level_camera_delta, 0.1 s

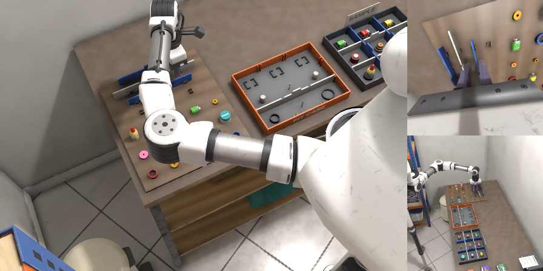R -136 1004 798, 1 100 0, 44 -1 -90, 18. Base. Camera 1085, -5 87 50, 100 5 0

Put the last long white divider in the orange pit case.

R454502508500500501500 B500500500
